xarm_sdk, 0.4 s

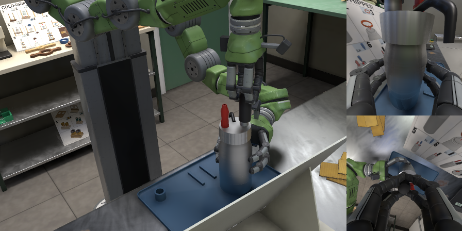R 644 62 256, 1 0 -100, 53 -85 1, 0, tips 20 -4 145, 18 7 145, -18 3 144, -18 -2 145. L 633 43 89, 44 -89 -14, -90 -45 0, 72, tips 19 45 146, 18 -43 146, -18 -43 147, -18 46 146. Base. Camera 1205 -391 638, -78 38 -50, 48 87 -9
right.set_servo_cartesian([643.7, 62.3, 255.9, 179.6, -0.5, 32.3])
right.set_gripper_position(0)
right.move_thumb(19.6, -4.1, 144.7)
right.move_index(18.4, 6.9, 144.9)
right.move_middle(-18.4, 3.4, 144.4)
right.move_ring(-18.4, -2.1, 144.7)
left.set_servo_cartesian([633.0, 43.3, 89.1, 179.4, -82.2, -62.9])
left.set_gripper_position(486)
left.move_thumb(18.5, 45.5, 146.4)
left.move_index(18.4, -42.6, 146.3)
left.move_middle(-18.4, -43.2, 146.6)
left.move_ring(-18.4, 45.8, 146.5)
base.move(0.0, 0.0, 0.0)

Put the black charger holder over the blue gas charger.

right.set_servo_cartesian([643.4, 62.0, 249.2, 179.7, -0.2, 32.3])
right.move_thumb(18.8, 8.8, 138.0)
right.move_index(18.4, -14.1, 133.7)
right.move_middle(-18.4, -15.5, 133.3)
right.move_ring(-18.4, 19.4, 132.5)
left.set_servo_cartesian([633.5, 43.8, 89.1, 179.1, -82.2, -62.6])
left.set_gripper_position(387)
left.move_thumb(18.5, 27.2, 144.5)
left.move_index(18.4, -14.9, 141.5)
left.move_middle(-18.4, -16.8, 141.9)
left.move_ring(-18.4, 18.4, 142.8)
base.move(-0.1, 0.1, 0.0)
